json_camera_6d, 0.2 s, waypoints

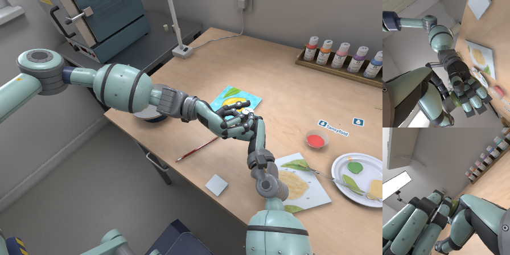R 109 -32 590, -72 -46 52, 67 -66 34, 12, tips 15 8 124, 20 35 74, 6 34 73, -9 31 67. L 149 -25 519, 97 -22 3, -19 -76 62, 26, tips 7 -7 124, 19 -49 120, 4 -48 116, -10 -38 58. Camera 1354, -18 -60 -78
{"right": {"position": [0.109, -0.032, 0.590], "rotation": [-0.186, -0.595, -0.782, 0.673, -0.657, 0.340], "gripper": 0.012, "thumb": [0.015, 0.008, 0.124], "index": [0.020, 0.035, 0.074], "middle": [0.006, 0.034, 0.073], "ring": [-0.009, 0.031, 0.067]}, "left": {"position": [0.149, -0.025, 0.519], "rotation": [0.118, 0.614, 0.781, -0.191, -0.757, 0.624], "gripper": 0.026, "thumb": [0.007, -0.007, 0.124], "index": [0.019, -0.049, 0.120], "middle": [0.004, -0.048, 0.116], "ring": [-0.010, -0.038, 0.058]}}

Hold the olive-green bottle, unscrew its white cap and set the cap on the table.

{"right": {"position": [0.113, -0.031, 0.588], "rotation": [-0.177, -0.590, -0.788, 0.678, -0.654, 0.337], "gripper": 0.014, "thumb": [0.015, 0.007, 0.124], "index": [0.020, 0.037, 0.067], "middle": [0.007, 0.036, 0.068], "ring": [-0.009, 0.034, 0.061]}, "left": {"position": [0.147, -0.027, 0.521], "rotation": [0.117, 0.612, 0.782, -0.196, -0.758, 0.622], "gripper": 0.006, "thumb": [0.007, -0.008, 0.124], "index": [0.019, -0.031, 0.109], "middle": [0.005, -0.034, 0.114], "ring": [-0.010, -0.037, 0.058]}}
